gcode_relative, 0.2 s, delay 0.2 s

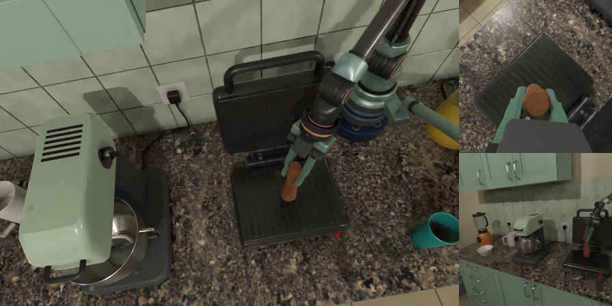R 298 243 212, 29 24 -93, 63 -78 0, 28. Camera 420 487 818, 2 -48 -88, -98 15 -10

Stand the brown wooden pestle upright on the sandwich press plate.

G91 G1 X0.5 Y-0.2 Z-4.0 A-0.2 B-0.1 C-0.1 S0.0
